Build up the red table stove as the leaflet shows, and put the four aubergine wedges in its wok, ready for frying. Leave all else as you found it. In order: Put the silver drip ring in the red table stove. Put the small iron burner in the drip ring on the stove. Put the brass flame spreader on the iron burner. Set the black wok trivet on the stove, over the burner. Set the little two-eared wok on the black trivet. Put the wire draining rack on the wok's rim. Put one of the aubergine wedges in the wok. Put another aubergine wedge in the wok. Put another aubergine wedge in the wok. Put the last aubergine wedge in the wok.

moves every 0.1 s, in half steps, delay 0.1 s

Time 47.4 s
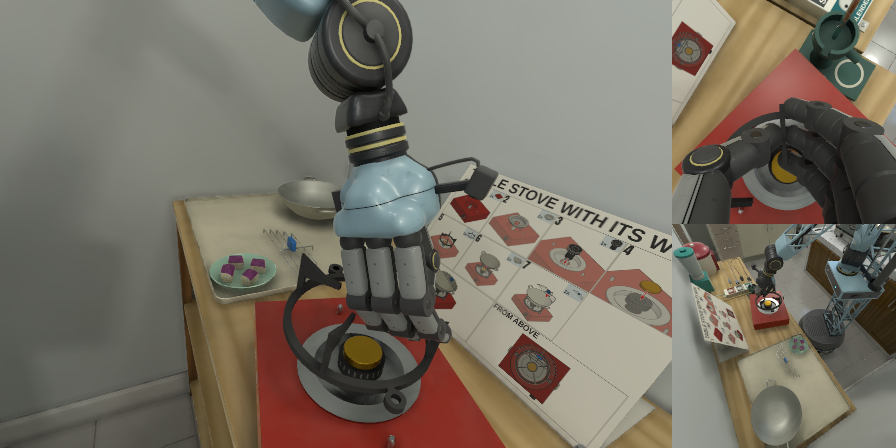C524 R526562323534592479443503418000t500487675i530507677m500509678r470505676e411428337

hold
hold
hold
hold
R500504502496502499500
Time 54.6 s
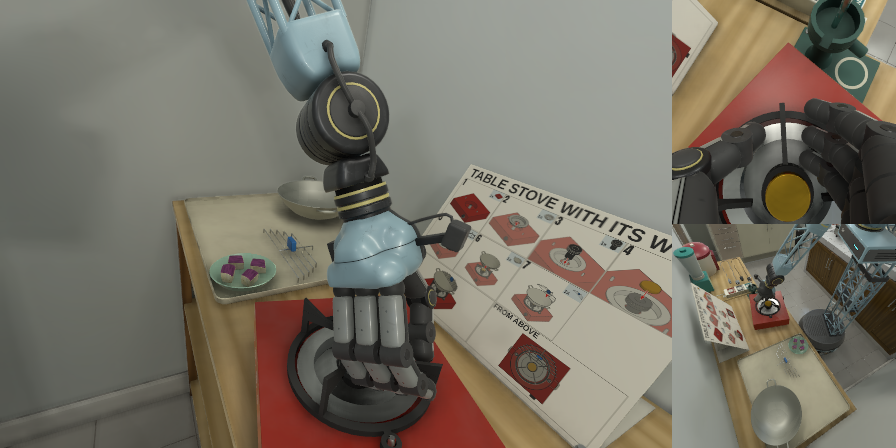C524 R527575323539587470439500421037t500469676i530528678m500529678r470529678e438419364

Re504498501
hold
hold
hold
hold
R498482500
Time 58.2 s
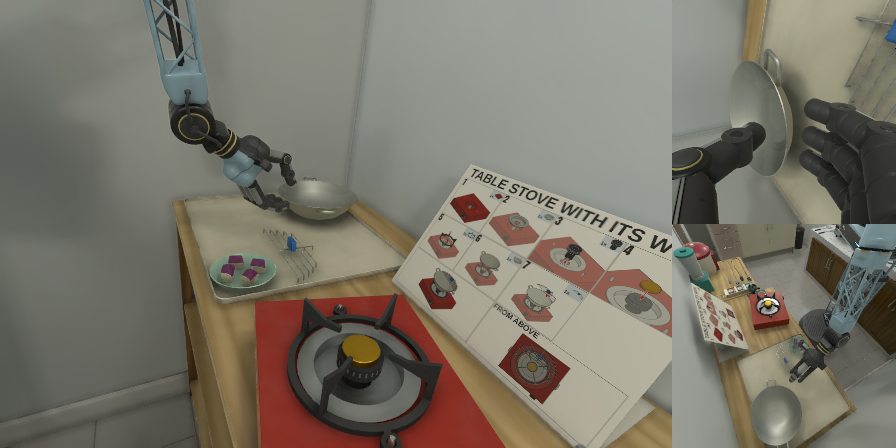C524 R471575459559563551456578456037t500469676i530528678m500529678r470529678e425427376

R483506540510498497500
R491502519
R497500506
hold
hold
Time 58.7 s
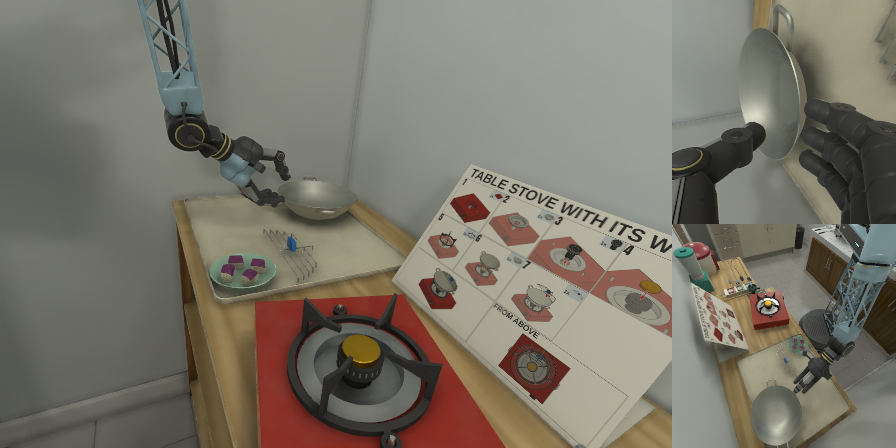C524 R467576469560557556458582461037t500469676i530528678m500529678r470529678e423433378

hold
R501510506
R506524513e493530509
R514546520e494552511
R521556525e496566512
R521558521e501568508
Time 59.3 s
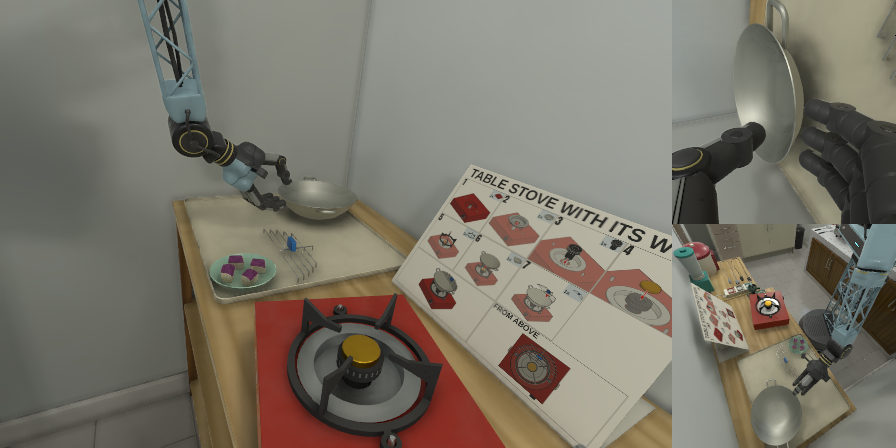C524 R468581471560557556458582461037t500469676i530528678m500529678r470529678e422439380

R520548519e503560504
R515534512
R511524510
R505512505
R502504500
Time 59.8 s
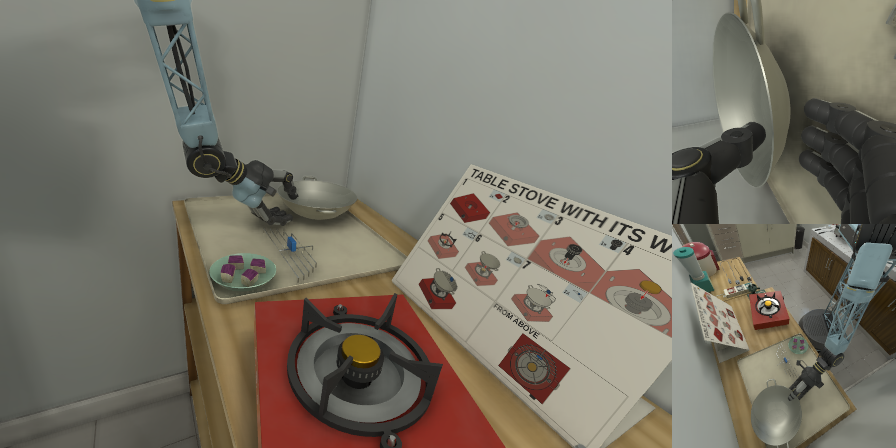C524 R473592476560557556458582461037t500469676i530528678m500529678r470529678e423452381

hold
hold
hold
Rt500503500i500497500m500497500r500497500
Rt500504500i500496500m500495500r500496500
Rt500504500i500496500r500496500
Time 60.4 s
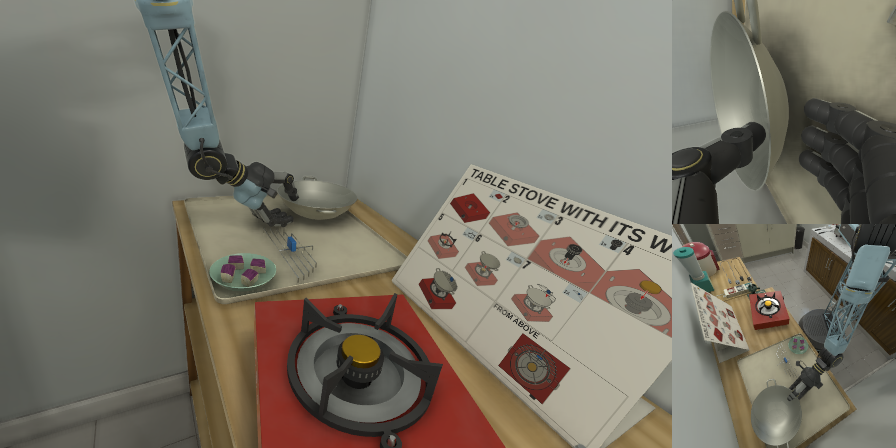C524 R473593476560557556458582461036t500469676i530528678m500528678r470528678e423453381

Rt500504500i500496500m500495500r500496500
Rt500504500i500496500m500495500r500496500
Rt500504500i500496500m500495500r500496500
Rt500504500i500496500m500495500r500496500
Rt500504500i500496500m500495500r500496500
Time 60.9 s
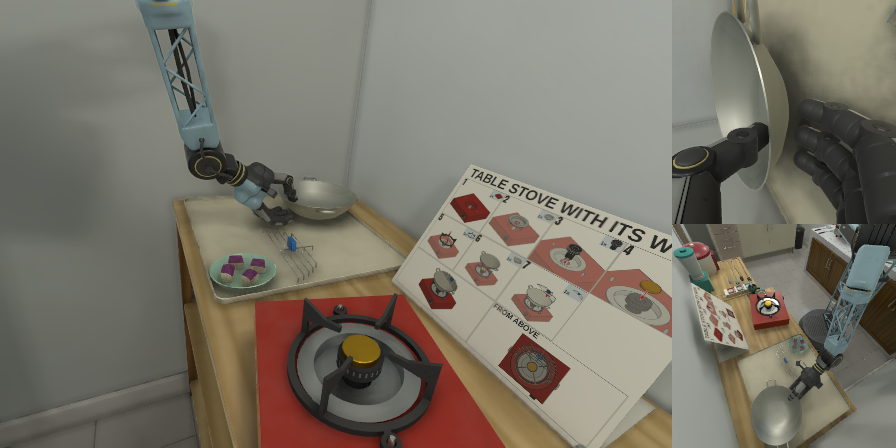C524 R473593476560557556458582461022t500475675i530522678m500521678r470522678e423453381

Rt500504500i500496500m500495500r500496500
Rt500504500i500496500m500495500r500496500
Rt500504500i500496500m500495500r500496500
Rt500504500i500496500m500495500r500496500
Rt500499500i500496500m500495500r500496500
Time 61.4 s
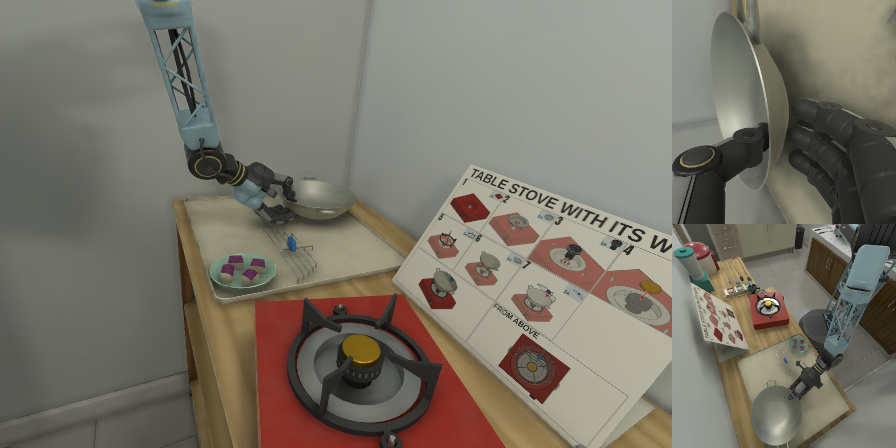C524 R473593476560557556458582461010t500480675i530516678m500514678r470516678e423453381

R500500500i500496500m500495500r500496500
Ri500495500m500496500r500496500
Rt500499500i500495500r500496500
Ri500495500m500499500r500496500
Rt500503499i500499499m500497499r500499499
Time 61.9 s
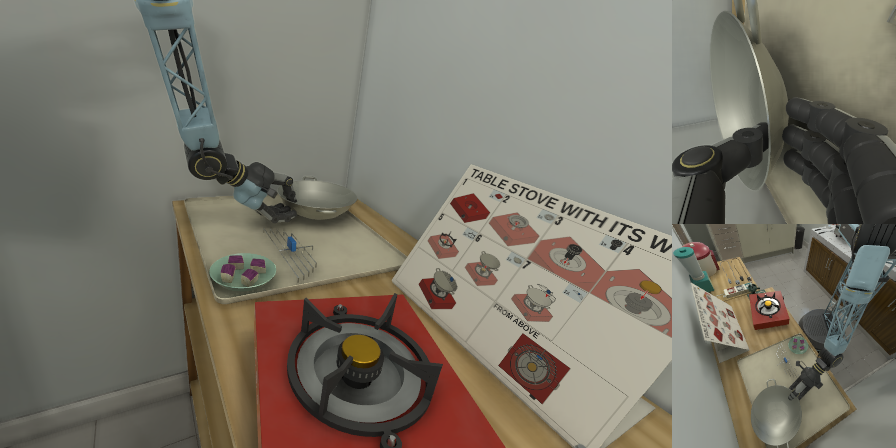C524 R473593476560557556458582461005t500480676i530510678m500508678r470511678e423453381

Rt500513495i500495497m500492496r500495497
Rt500521490i500491495m500488494r500491495
Rt500522490i500490496m500486494r500490496
Rm500484493
R500498498500500498500t500520491i500493497
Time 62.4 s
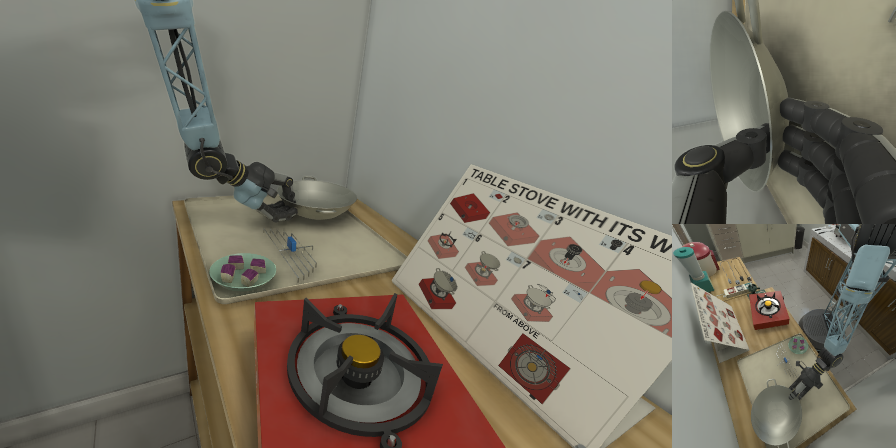C524 R473593476560558556457582461000t500484674i530504675m500508678r470504675e423453381

hold
hold
hold
R500492500
R500480500503500496500
R500462500507500493500
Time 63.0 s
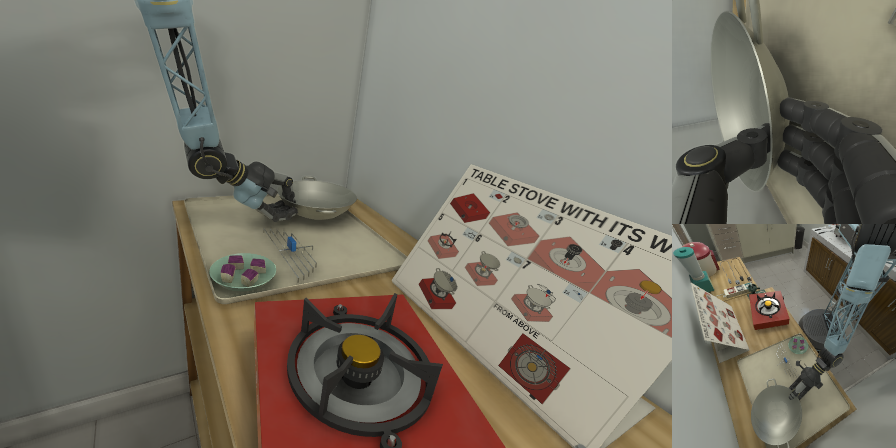C524 R473592476560558555458582461000t500484674i530504676m500508678r470504675e423452381

R500444500509500491500
R503438480507500491500e516450488
R507442444e550444470
R512458413e583450450
R515468401e579458450
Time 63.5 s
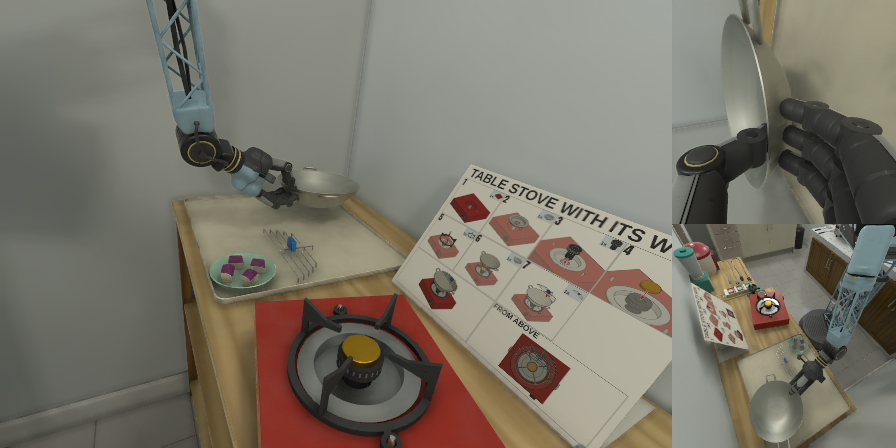C524 R474580469563553557462585464001t500484675i530504676m500508678r470505676e427442378

R513476399r500492497e558458457
R511478399e543458463
R514478395e539462465
R516480391e537466465
R516480391e535468464
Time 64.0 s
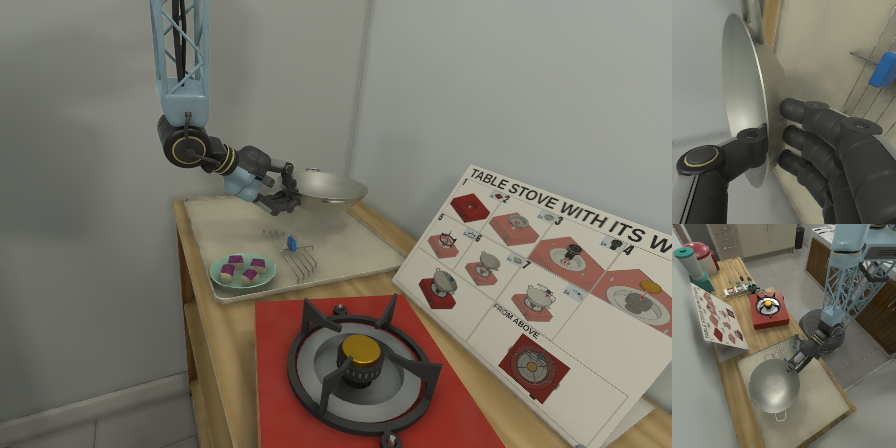C524 R477574444562553558462585464001t500484675i530504676m500508678r470505676e442430366

R514480393e535470462
R514478393e535470460
R516478393e533476462
R516478393e534474460
R514480393e534480460
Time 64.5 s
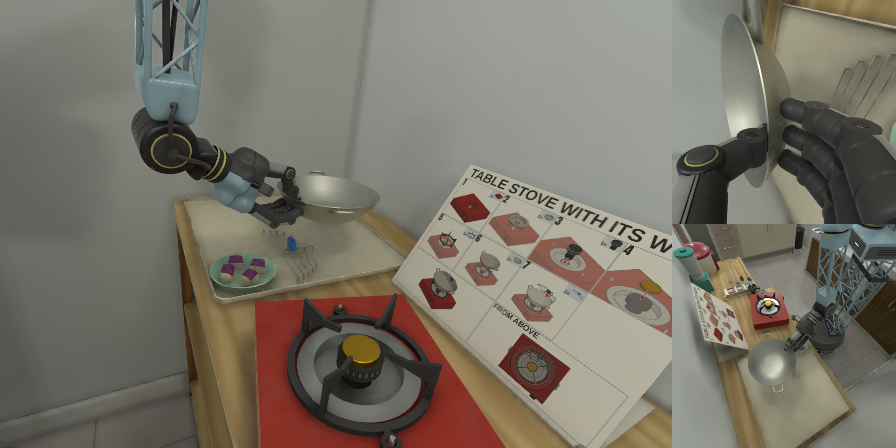C524 R480569417562553558462585464001t500484675i530504676m500508678r470505676e451421356

R516480393e534482458
R514480393e534484456
R514478395e534484454
R514478395e532486456
R516478393e532490454
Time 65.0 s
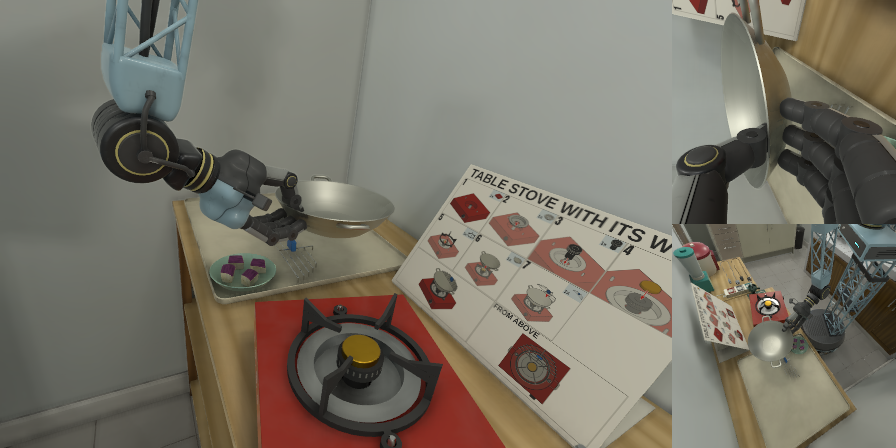C524 R483564391562553558462585464001t500484675i530504676m500508678r470505676e459414344

R516480393e535490450
R516478395i500492496r500492496e535492448
R514478395e536494444
R514478395
R514480393
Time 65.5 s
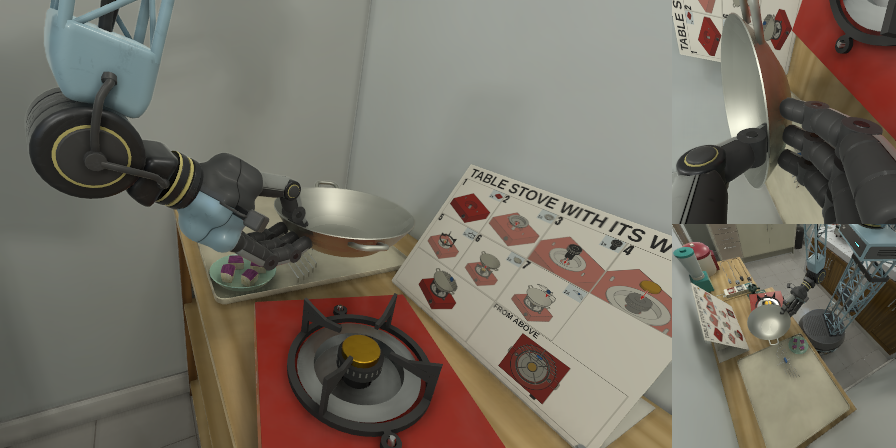C524 R487559365562553558462585464001t500484675i530504676m500508678r470505676e467410331

R516478393
R514478393
R514478395e534496424
R514480393502498498500e530496425
R514480395
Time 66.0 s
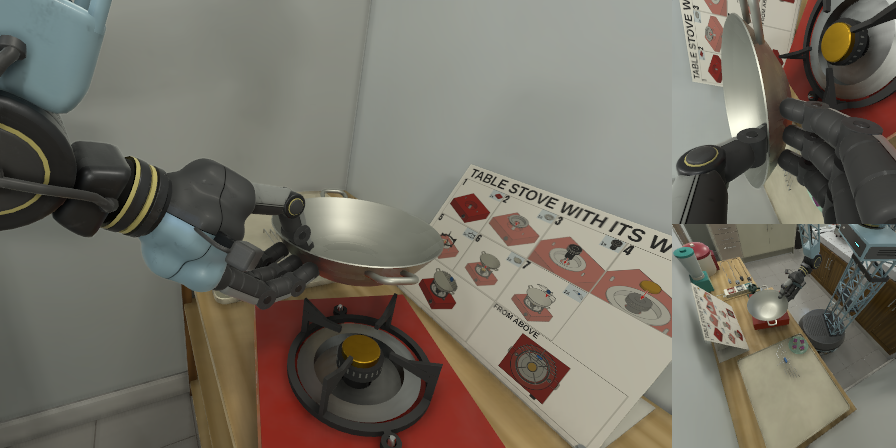C524 R490554338562553558462585464001t500484675i530504676m500508678r470505676e476406313

R514478393
R513484399
R512502407r500491495e527520431
R509520429e530536441
R505530462e530544439
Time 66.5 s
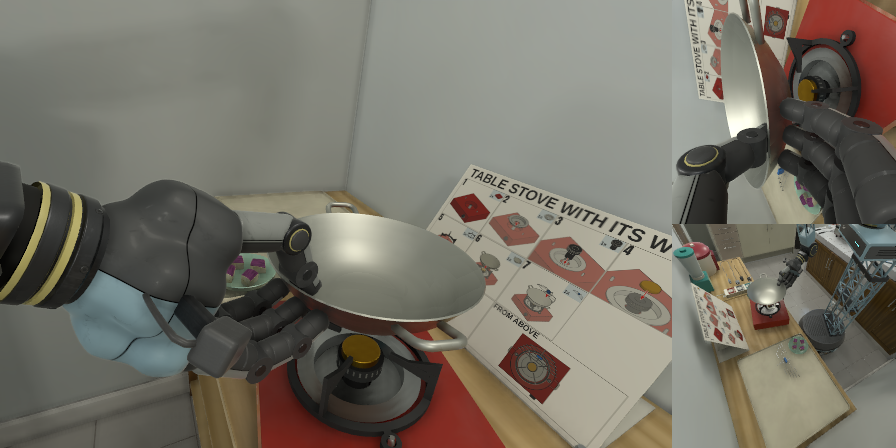C524 R493551313562553558462585464001t500484675i530504676m500508678r470505676e482405293

R502526486e523538445
Re515522466
R500502500
hold
R500498500503500496500
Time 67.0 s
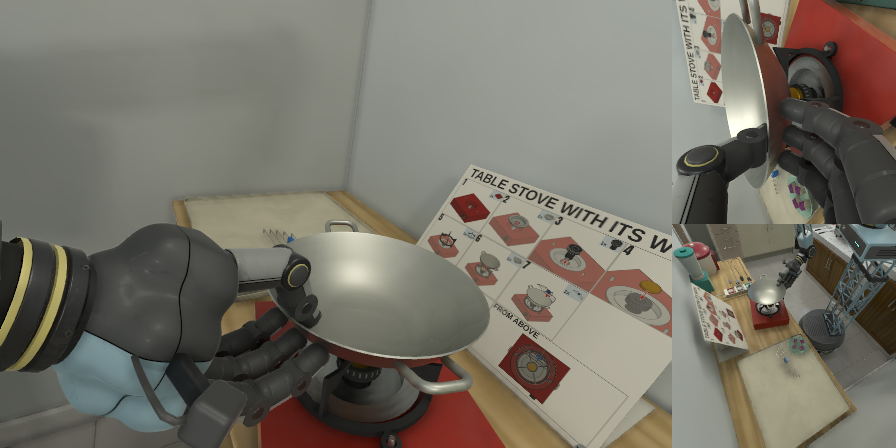C524 R494556310562553558462585464001t500484675i530504676m500508678r470505675e486410284

hold
hold
R497510504504500497500e512518483
R499520506507502495500e518538470
R499528504e521546462
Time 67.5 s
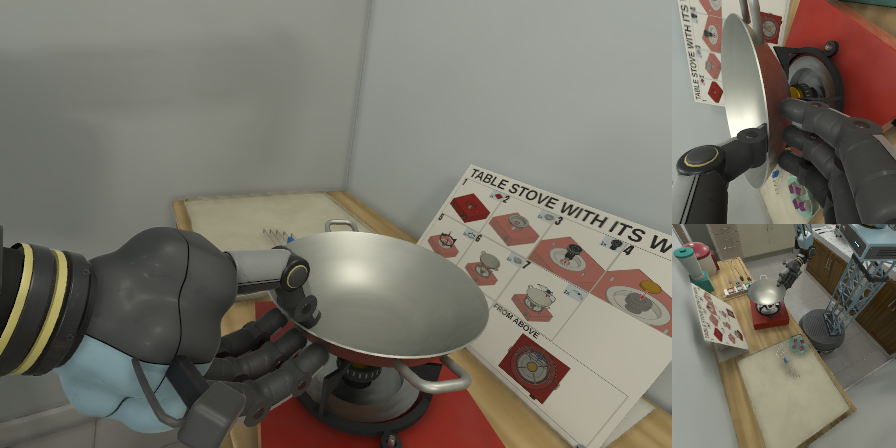C524 R493557311562551559463586465001t500484675i530504676m500508678r470505675e487412283

R500524502504500497500e519536462
R498520500e517526462
R498516500e513522463
R498510498e507516475
R498502500
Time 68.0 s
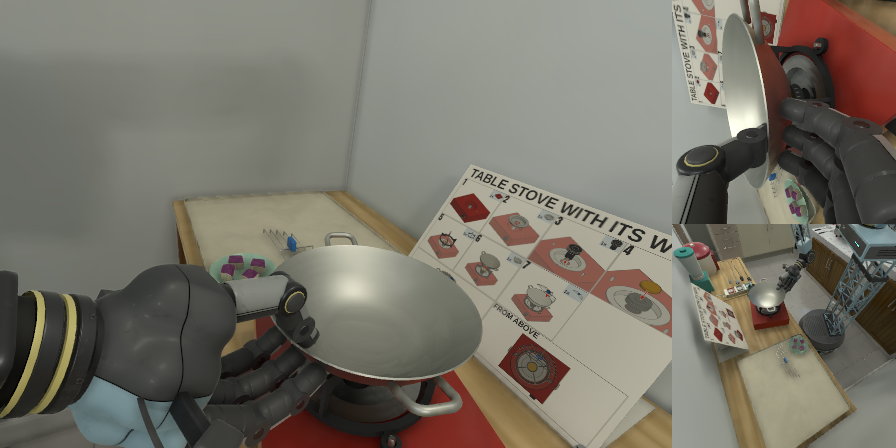C524 R494563311563550559463587466001t500484675i530504676m500508678r470505675e490420274

R500498500
hold
hold
hold
R498498500500500500500t500516493i500494498m500488495r500493497
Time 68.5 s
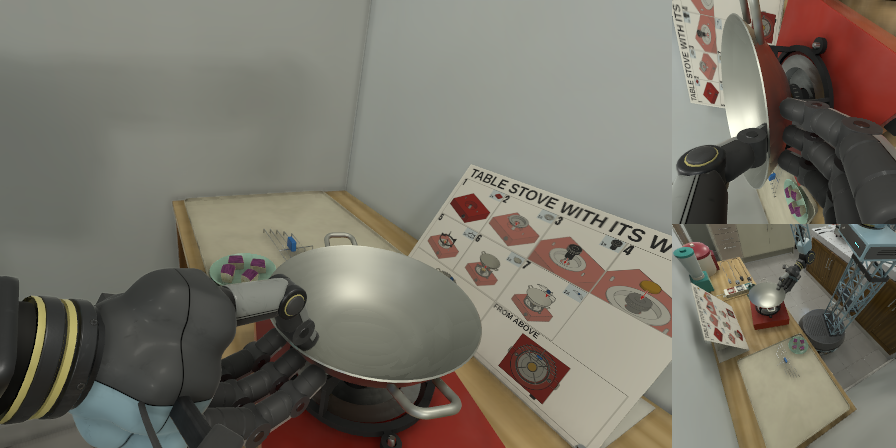C524 R494563311563550559463587466001t500484675i530504676m500508678r470505675e490421273

Rt500505498i500498499m500496499r500498499
R500498500t500499500i500501500m500501500r500501500
hold
Rt500499500i500501500m500501500r500502500
Ri500501500
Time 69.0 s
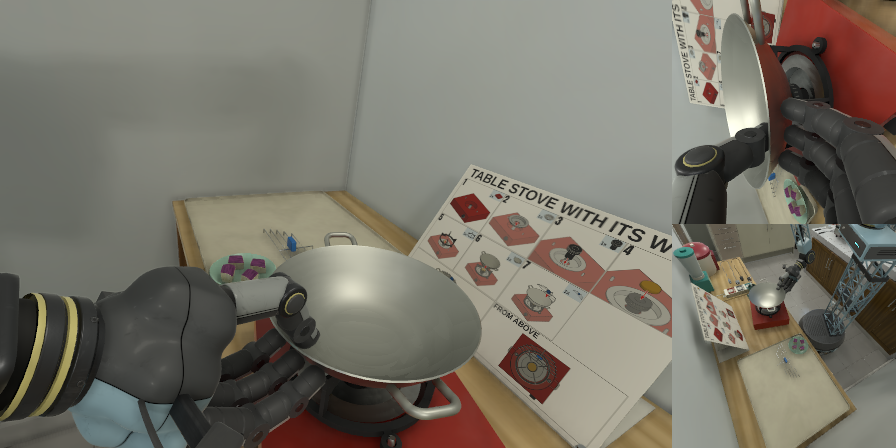C524 R494563311563550559463587466005t500482675i530505676m500510678r470506675e490420273

Rt500497500i500503500m500502500r500503500
Rt500492499i500510500m500509499r500510501
Rt500488500i500516502m500517499r500515502
Ri500516502r500515502
Rt500495501m500508501r500511502
Ri500506501
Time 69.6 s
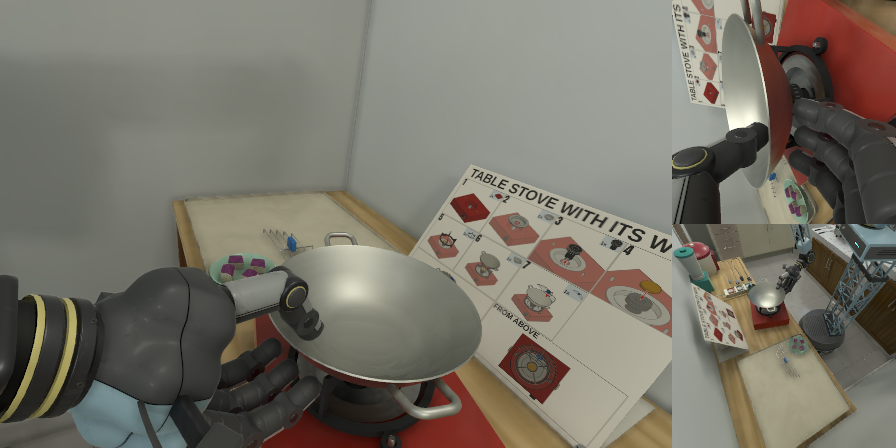C524 R494563311563550559463587466028t500472675i530519677m500523678r470519677e490420273

R498498500t500501500
R493486495t500502500e498488467
R488470486m500500499e494472441
R477444475
R469428474500498502500
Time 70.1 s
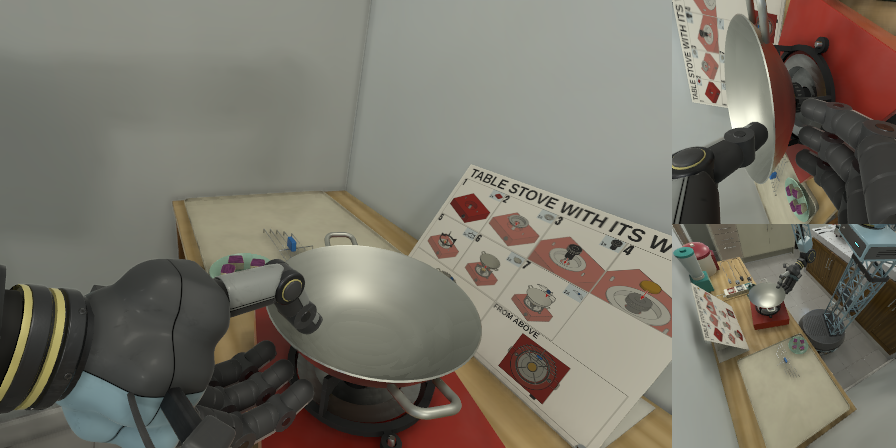C524 R493560310563550559463587466031t500471676i530525678m500526678r470525678e490418268

R474430495491492505500e458396482
R484444518483484510500e444380495
R492454531476478513500e433374501
R496460542474476517500e425374514
R499468550469474518500e420382540
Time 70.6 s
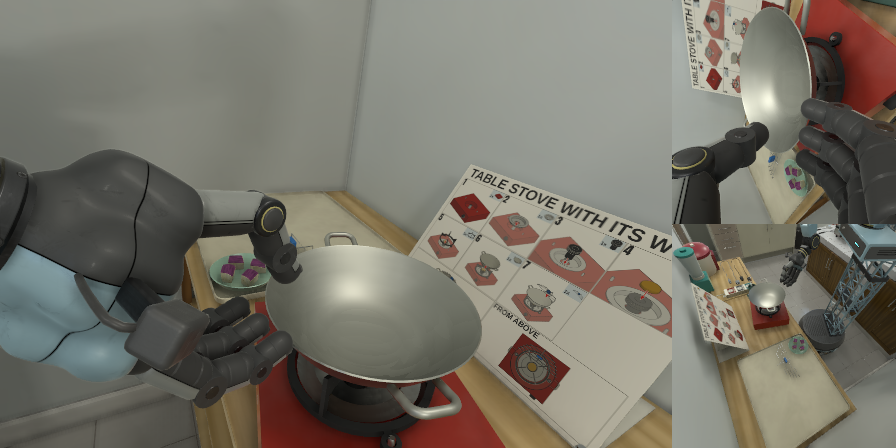C524 R487546310555559559462581455030t500472676i530525678m500526678r470525678e479393263

R502472561467470520500e417394562
R501474569465468520500
R502476573465468520500
R499482583463468517500
R500490591464466515500
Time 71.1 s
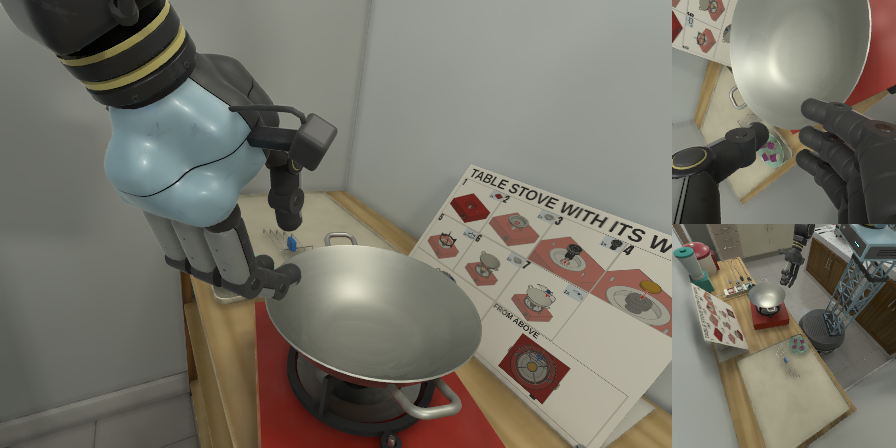C524 R486539325530581550466558426030t500472676i530525678m500526678r470525678e460369276

R498500605464466513500
R499512613466466510500
R496520621471466508500e519536569
R494528620475468505500e517542589
R492534624477470503500e512548605
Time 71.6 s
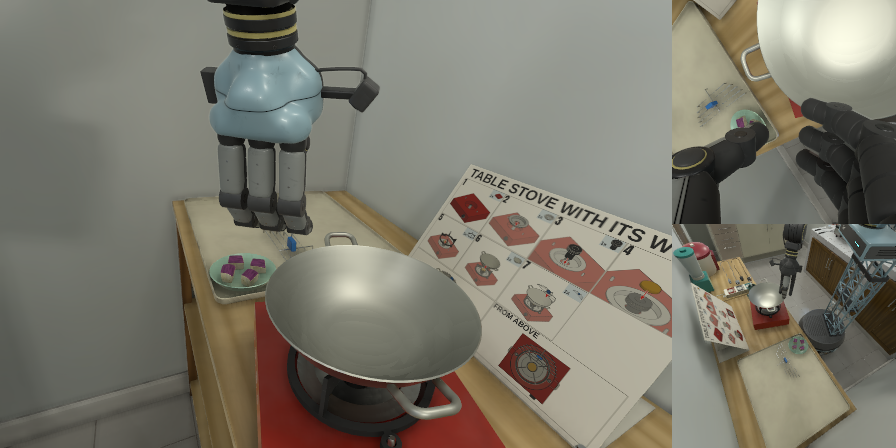C524 R486540350510595530486531406030t500472676i530525678m500526678r470525678e458369288

R491540626480472499500
R494542618482474498500
R495542616484474498500
R495542616486474498500
R495544616486474496500
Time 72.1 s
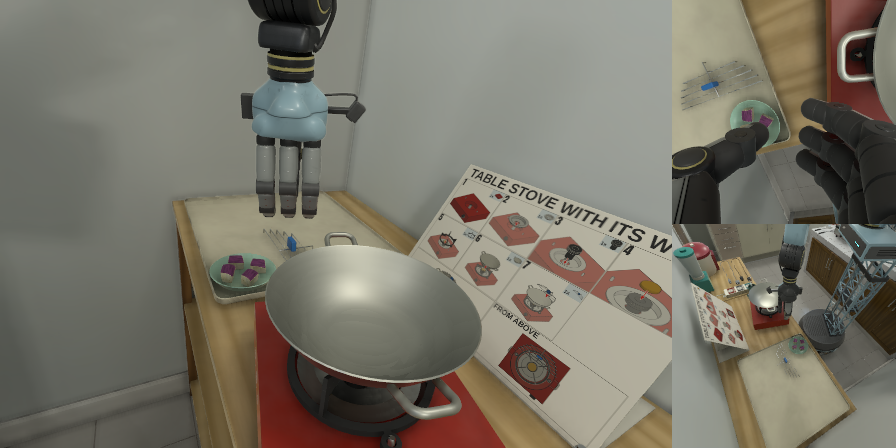C524 R484550380503599515510514402030t500472676i530525678m500526678r470525678e460383314

R495544616486474496500
R493542616484476496500
R493544616484476498500
R493544616486474496500
R494550606488476496500
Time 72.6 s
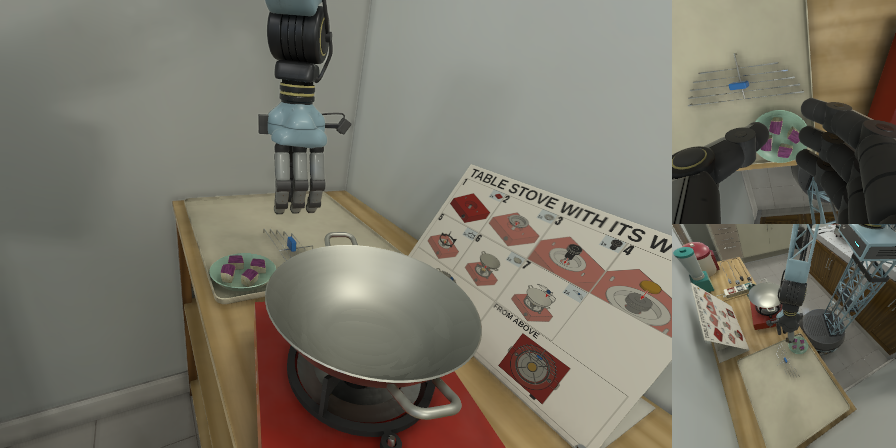C524 R483561409502600501532501405030t500472676i530525678m500526678r470525678e459403338

R497560586490482497500
R499564556492488497500
R501554526e499560524
R501534506e503532508
hold
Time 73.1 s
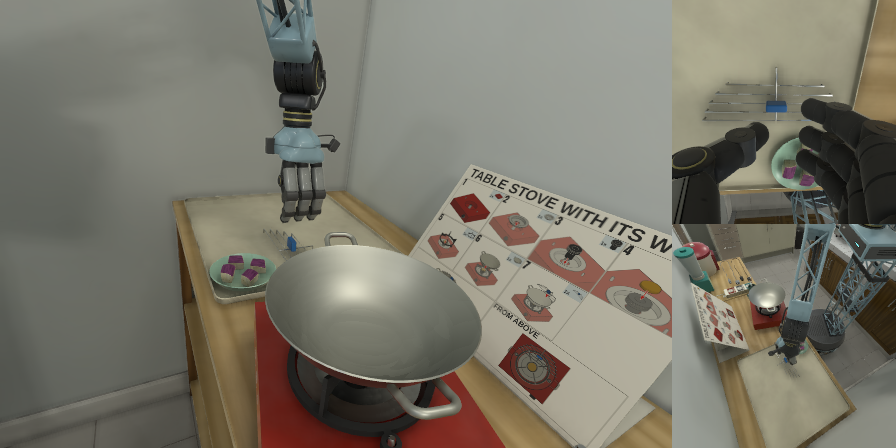C524 R482575428504600493545492411030t500472676i530525678m500526678r470525678e455425354

R500502500502500500500
hold
hold
hold
hold
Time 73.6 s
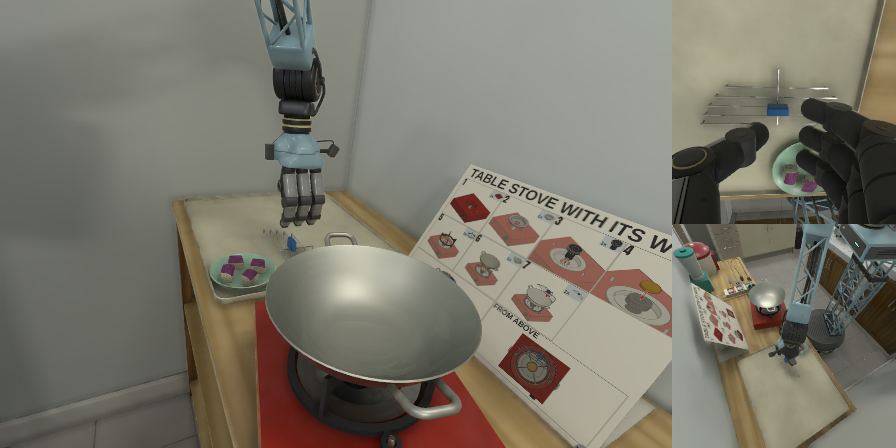C524 R483577428504600494545493411030t500472676i530525678m500526678r470525678e456427354

R498510500t500497500i500504500m500503500r500504500
R498524502t500493500i500507500m500507500r500507500
R498544502t500492500i500508500m500507500r500508500
R500556502500498500500i500505500
R500556498t500497500
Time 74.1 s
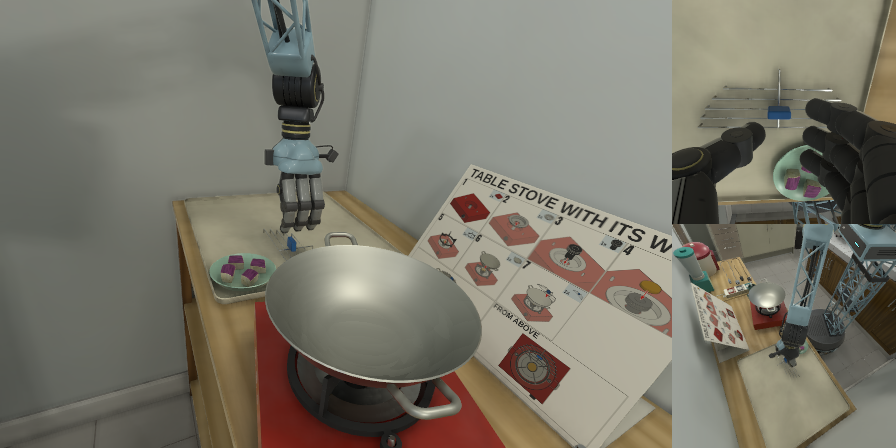C524 R482581428504600494545493411041t500467676i530531678m500531678r470531678e456430355

R500546498
R500534500
R498526500
R500512500
hold
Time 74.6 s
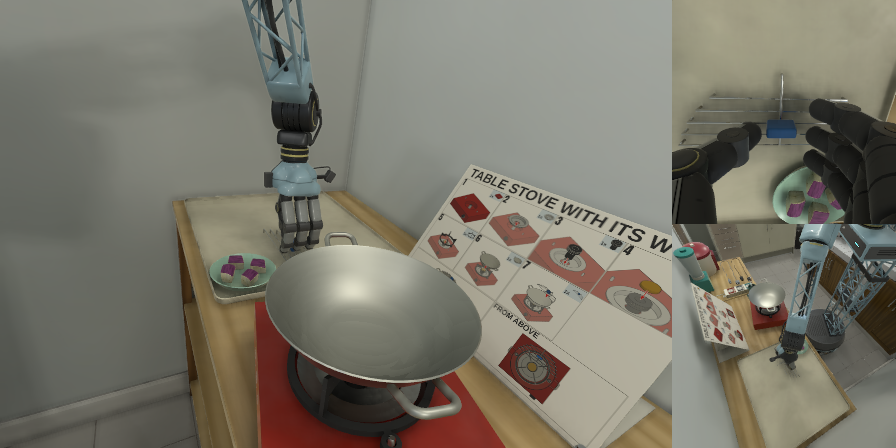C524 R482593428504600494546493411045t500464676i530533678m500533678r470534678e455439358

hold
hold
R500500500
Rt500504500i500496500m500497500r500496500
Rt500507500i500493500m500494500r500493500
Rt500510500i500490500m500491500r500490500
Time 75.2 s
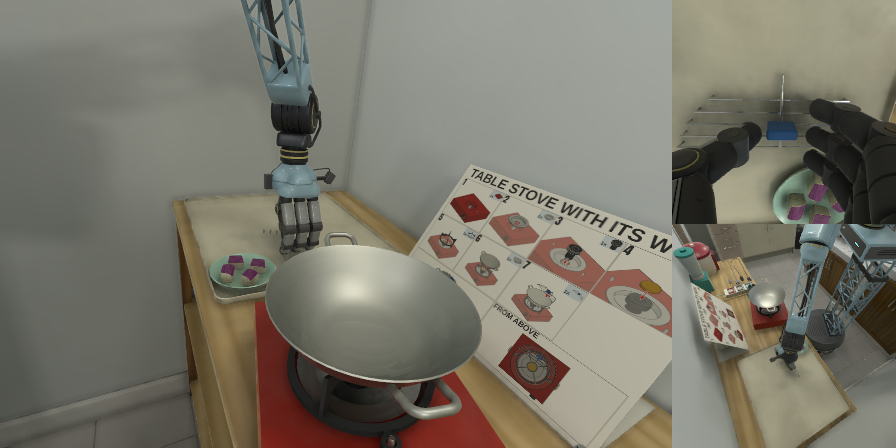C524 R482593428504600494546493411044t500465676i530533678m500533678r470533678e455440358

Rt500511500i500489500m500489500r500489500
Rt500508500i500498500m500493500r500493500
Rt500502499i500499499m500500499r500499499
Rt500505498i500499499m500498499r500500499
Rt500508497i500497499m500495498r500499499
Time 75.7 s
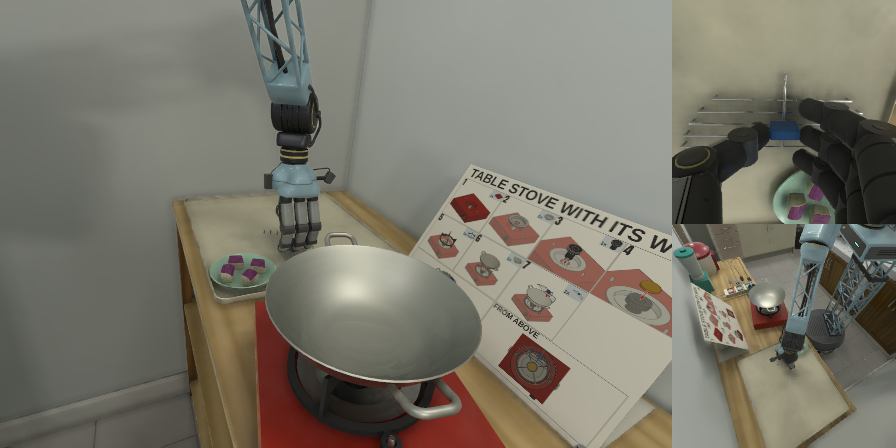C524 R482593428504600494546493411029t500474676i530523678m500526678r470522678e455439358

R500490500t500507497i500497499
R500476500t500508497i500496499m500492498r500496499
R500450500m500491498e503462490
R500424498e507442481
R500400498
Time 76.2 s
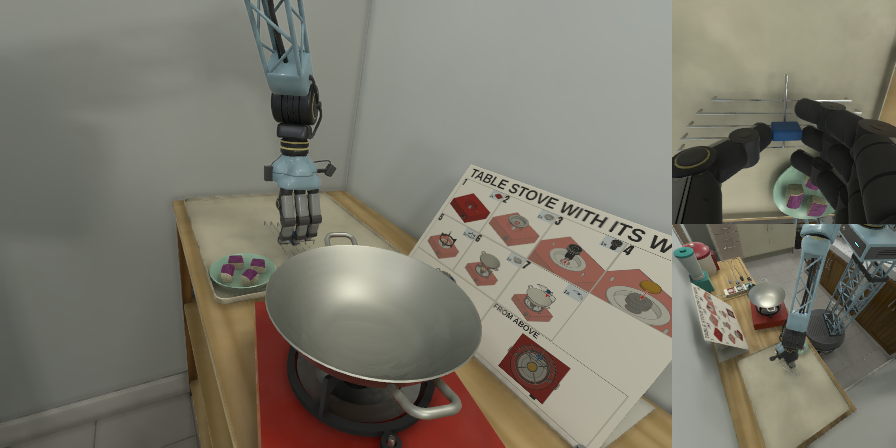C524 R482587428504600494546493411027t500476675i530519677m500527678r470519677e455436357

R500386500t500506498i500499500
R503380494
R508380485498502502500e499414462
R519388464498504502500e507416450
R532404442500504502500e514420439
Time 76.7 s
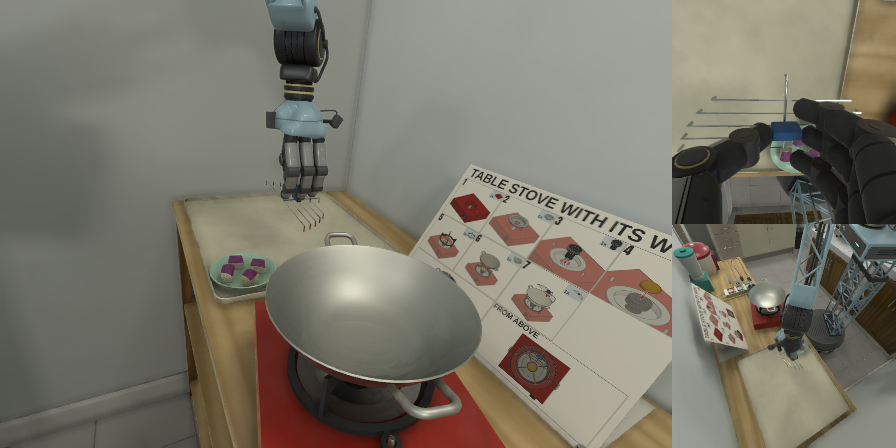C524 R483558426504600494545493411027t500476675i530518677m500527678r470518677e454414350

R543428419500506502500e519428432
R551454404498508502500e526444429
R556474394498508502500e527458431
R559484393500508500500e527464431
R559486393500508500500e525466431
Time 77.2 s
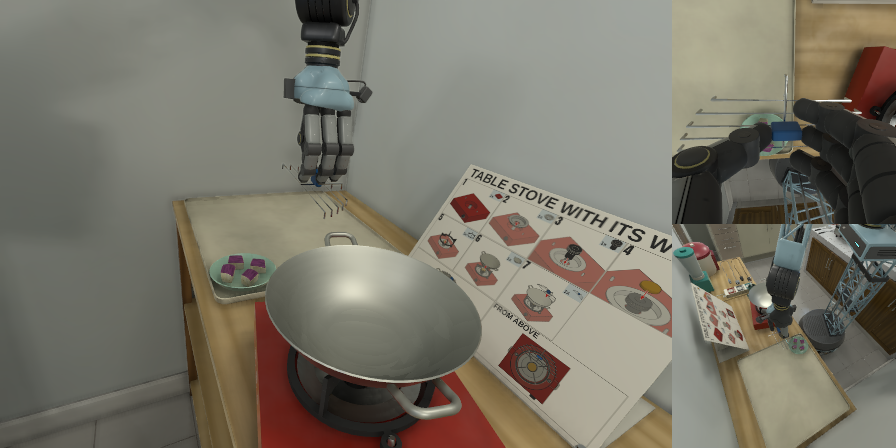C524 R495545405503600494540493409027t500476675i530518677m500527678r470518677e459397334

R557486390498508500500e525470431
R559486391498508502500
R559486391500508502500t500506499m500489497
R559484393500508500500
R557486392500508500500e517478432
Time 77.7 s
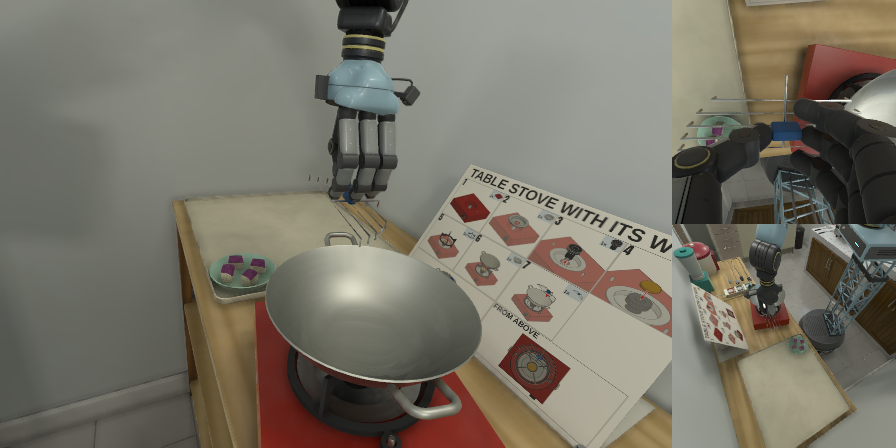C524 R509541378503600494534493406027t500476675i530518677m500527678r470518677e465390316

R554488394498508500500e519484432
R559486393498508500500
R557486392498508500500
R557486392500508500500
R554494400500506500500e517496434
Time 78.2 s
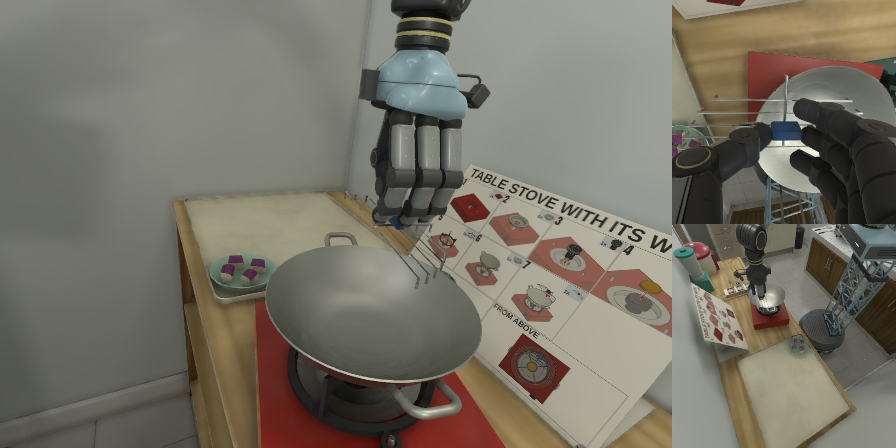C524 R523538351502600493527492404027t500476676i530518677m500527678r470518677e468385299

R548510412500506500500
R532526438
R516534470
R503528492498500500500
R500516500
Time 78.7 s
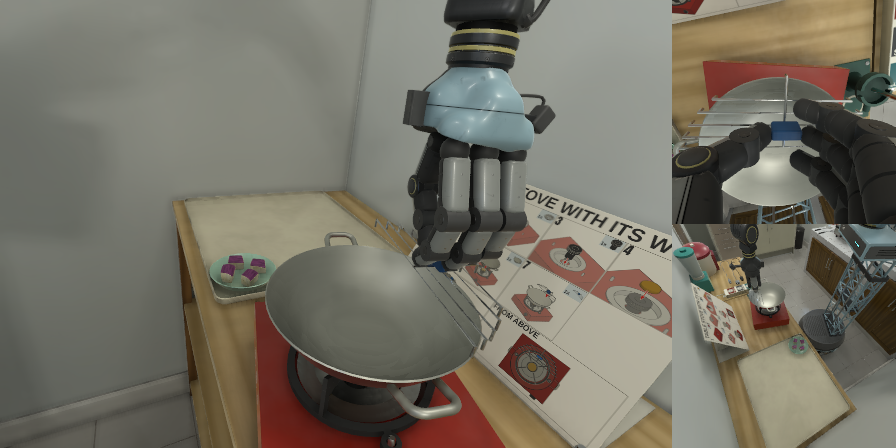C524 R531543335502600493524493403027t500476676i530518677m500527678r470518677e473387288

hold
hold
R498498500
R498500500
R497508504498502498500
R497516508499502496500
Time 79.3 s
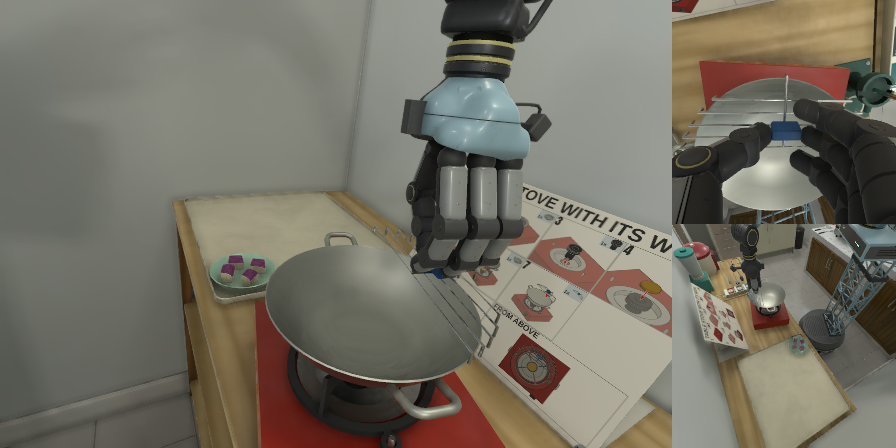C524 R531544335502600492524492403027t500476676i530518677m500527678r470518677e473388289

R497522508499502496500
R499524504
R500522500
R500518498
hold
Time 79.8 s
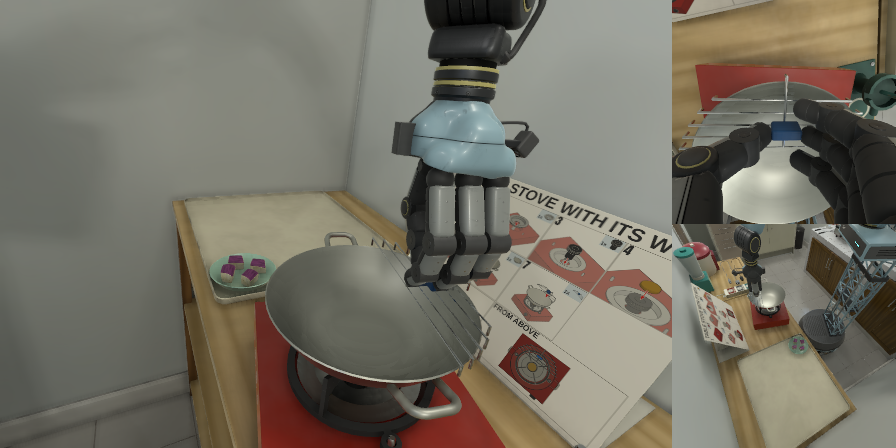C524 R531549336504600491522491403027t500476676i530518677m500527678r470518677e474390293

R500502500
hold
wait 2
Rt500504499m500494499
Rt500501500m500499500
Rt500499500i500501500m500501500r500501500
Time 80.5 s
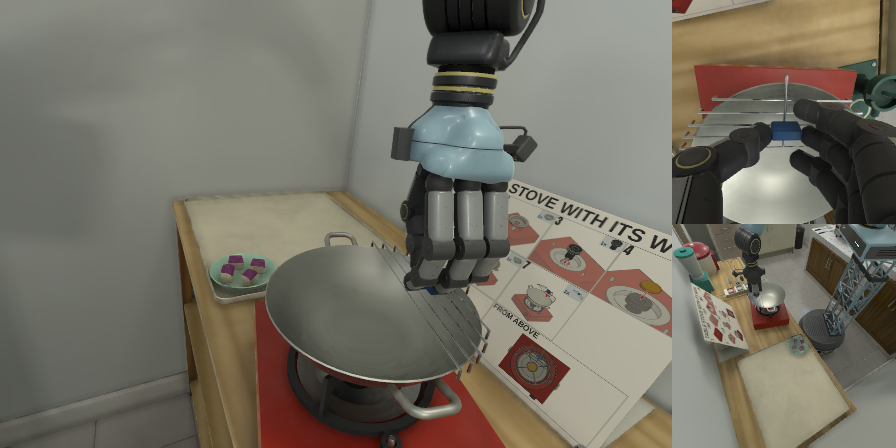C524 R531550336504600491522491403028t500476676i530518677m500527678r470518677e474391293

hold
Rt500499500i500502500m500501500r500502500
Rt500498500i500502500r500502500
Rt500494499i500506500m500505499r500506500
Rt500491500i500512501m500507499r500511501
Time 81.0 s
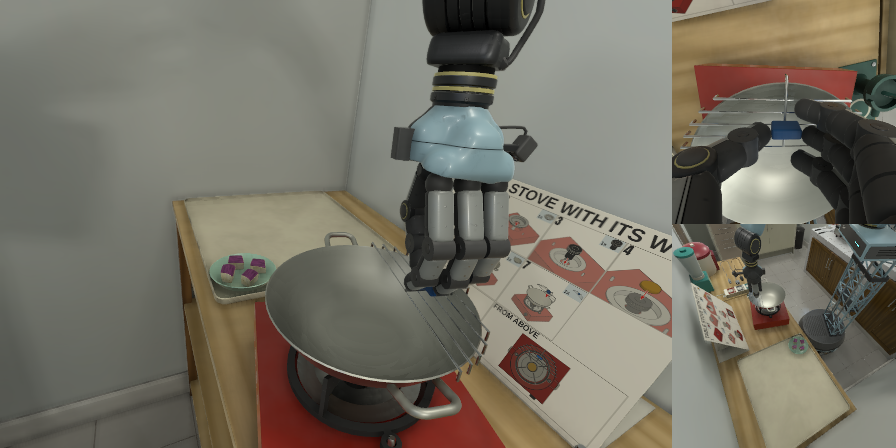C524 R531550336504600491522491403031t500474676i530519677m500529679r470520677e474391293

Ri500511501r500511501
Ri500508501m500502500
Rm500499500r500504501
Rm500498500
R500492498i500501500m500498500
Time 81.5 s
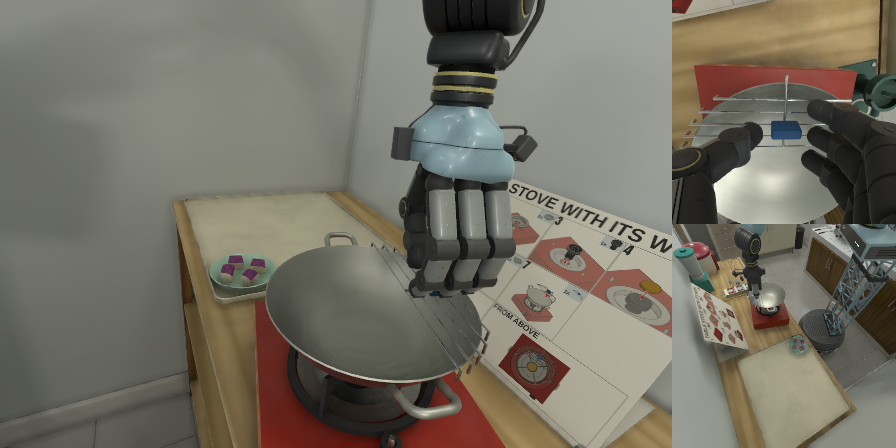C524 R531550336504600491522491403045t500466676i530531678m500534678r470532678e474391293

R500480498e493488489
R500460500i500501500e488476484
R498444500e480466483
R500440500e480464485
R500452500e483472488
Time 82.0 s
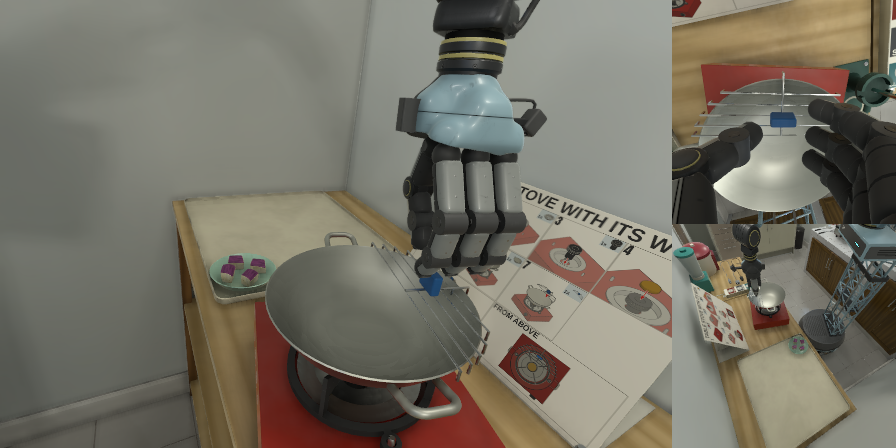C524 R531541336504600491523491403044t500466676i530532678m500533678r470532678e472387291

R500472500e491484491
R500488500
hold
hold
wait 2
Rt500499500i500501500r500501500
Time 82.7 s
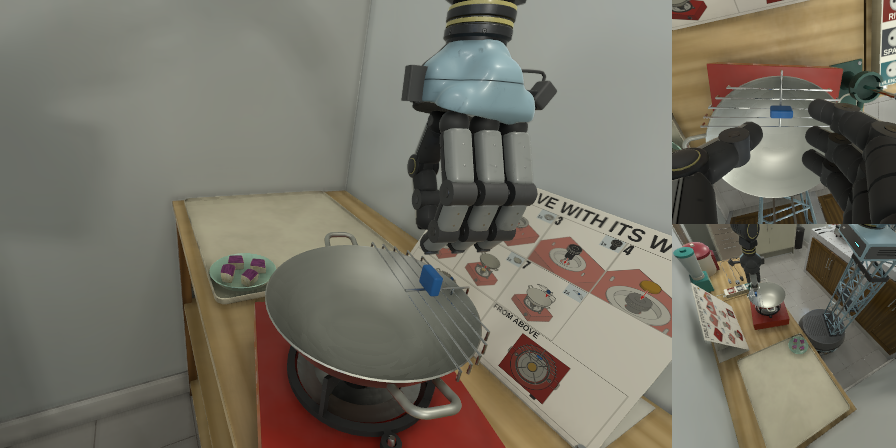C524 R531536336504600491523491403044t500466676i530532678m500533678r470532678e470383289

Rt500491503i500514503m500508503r500513503
Rt500472506i500543503m500527505r500540504
Rt500454503i500565494m500545502r500574489
Rt500451497i500572479m500546497r500568483
Rt500467495i500544483m500533495r500551477
Ri500522487r500522486
